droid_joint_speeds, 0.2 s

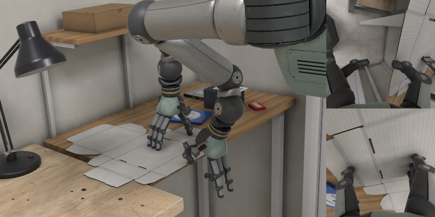R joints 88 9 -121 62 -60 10 67, 627 -105 17, 3 -1 -100, 17 98 0, 126, tips 0 -75 145, 23 77 145, 0 76 146, -23 76 146. L joints 87 -3 -130 106 -63 -40 20, 444 1 -7, 47 1 -88, 88 -2 47, 47, tips 0 33 129, 23 -102 129, 0 -32 130, -23 -102 129. Torso joints 872. Base. Camera -353 1012 616, 64 -70 -32, -75 -66 -6

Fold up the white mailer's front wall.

[0.06, 0.36, 0.09, 0.66, -0.01, -0.28, 0.18, 0.00, 0.000, 0.000, 0.000, 0.000, -0.008, 0.003, 0.000, 0.000, 0.000, 0.000, 0.000, 0.000, 0.00, 0.01, 0.00, -0.04, 0.04, 0.02, -0.06, 0.62, 0.000, 0.000, 0.000, 0.000, 0.000, 0.000, 0.000, 0.000, 0.000, 0.000, 0.000, 0.000, 0.000, 0.000, 0.000, 0.00]
